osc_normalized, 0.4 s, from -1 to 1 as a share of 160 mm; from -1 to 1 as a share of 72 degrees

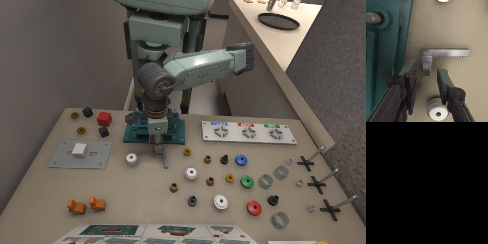R 570 108 63, 0 0 -100, 91 40 0, 27. Base. Camera 929 219 571, -68 -6 -73, -19 98 9

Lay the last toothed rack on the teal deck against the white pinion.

[0.000, 0.000, -0.165, 0.000, 0.000, 0.000, 0.55, 0.000, 0.000, 0.000]
